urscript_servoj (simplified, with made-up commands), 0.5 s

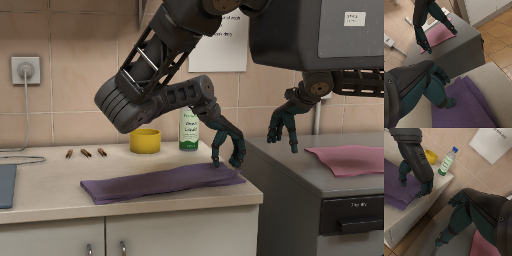R joints -1 55 -46 138 -1 -78 71, 346 -189 97, 1 0 -100, 100 -9 1, 95, tips 15 -8 124, 21 102 125, 4 102 125, -12 103 121. L joints 37 19 -65 89 62 -65 -41, 414 -53 41, -1 8 -100, 9 99 7, 44, tips 15 -17 124, 21 -77 125, 4 -77 125, -12 -77 122. Torso joints 476. Base. Camera -762 771 463, 83 -50 -22, -51 -86 3
right: servoj([-0.0110, 0.9530, -0.8009, 2.4114, -0.0209, -1.3565, 1.2316])
right: rq_move(2)
right: set_thumb([0.015, -0.008, 0.124])
right: set_index([0.021, 0.102, 0.125])
right: set_middle([0.004, 0.102, 0.125])
right: set_ring([-0.012, 0.103, 0.121])
left: servoj([0.6465, 0.3255, -1.1427, 1.5535, 1.0822, -1.1294, -0.7073])
left: rq_move(137)
left: set_thumb([0.015, -0.017, 0.124])
left: set_index([0.021, -0.077, 0.125])
left: set_middle([0.004, -0.077, 0.125])
left: set_ring([-0.012, -0.077, 0.122])
set_torso([0.476])
set_base([0.000, 0.000, 0.0000])

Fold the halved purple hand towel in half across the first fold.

right: rq_move(1)
right: set_ring([-0.012, 0.102, 0.122])
left: servoj([0.5774, 0.3477, -1.1443, 1.6073, 1.0737, -1.0530, -0.7153])
left: rq_move(138)
left: set_thumb([0.015, -0.017, 0.125])
set_base([0.000, 0.000, -0.0001])
